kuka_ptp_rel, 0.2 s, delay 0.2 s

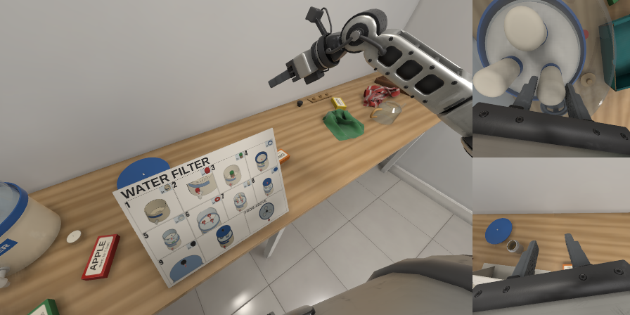R joints 62 64 -45 100 -100 61 0, 566 -286 364, 66 38 -65, 50 -87 0, 47. L joints 70 64 -59 48 -105 94 -127, 455 595 221, 0 0 -100, -95 31 0, 47. Torso joints 483. Base. Camera 117 -23 576, 66 -20 -73, -29 -96 0

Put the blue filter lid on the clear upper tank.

L: PTP_REL {A1 2.18, A2 0.20, A3 2.08, A4 3.20, A5 1.94, A6 2.67, A7 5.69}
